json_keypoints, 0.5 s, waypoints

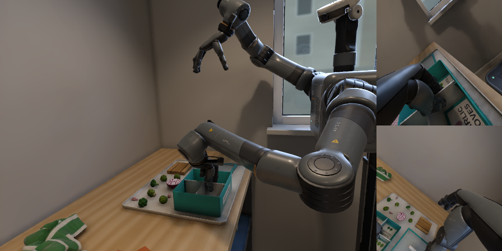R 503 51 477, 0 0 -100, 100 0 0, 96, tips 17 -13 122, 29 106 123, 6 107 125, -18 107 121. L 477 196 57, 0 -10 -99, 7 99 -10, 0, tips 17 -38 123, 24 -52 124, 6 -51 124, -14 -42 56. Base. Camera 271 928 427, 35 -92 -19, -94 -35 -6
{"right": {"points": [503.0, 51.0, 597.3, 445.0, 51.0, 477.3, 561.0, 51.0, 477.3], "thumb": [16.8, -12.7, 121.9], "index": [29.1, 106.0, 123.5], "middle": [5.6, 107.0, 124.6], "ring": [-18.0, 106.8, 121.1]}, "left": {"points": [477.4, 208.1, 176.7, 477.9, 205.9, 56.3, 476.6, 186.0, 58.3], "thumb": [16.9, -37.6, 122.9], "index": [23.9, -51.8, 124.3], "middle": [5.6, -51.2, 123.8], "ring": [-13.5, -42.4, 56.3]}, "base": [0.0, 0.0, 0.000]}

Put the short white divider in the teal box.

{"right": {"points": [503.7, 51.0, 597.2, 445.6, 51.0, 477.2, 561.6, 51.0, 477.1]}, "left": {"points": [477.8, 207.8, 195.2, 478.2, 207.4, 74.6, 476.6, 184.0, 77.0], "thumb": [16.6, -33.8, 123.0], "index": [24.0, -55.5, 124.2], "middle": [5.6, -54.8, 123.8], "ring": [-13.4, -42.5, 56.2]}, "base": [-0.1, 0.0, 0.000]}
